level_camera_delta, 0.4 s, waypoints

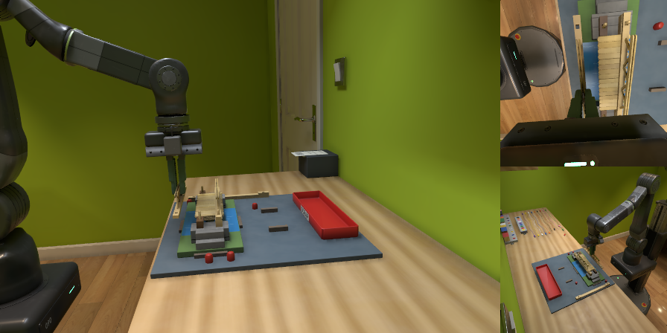R -159 194 732, 0 100 0, 99 0 11, 5. Base. Camera 1148, -1 21 98, 100 4 0

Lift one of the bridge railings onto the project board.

R484556498500500500495 B500500500
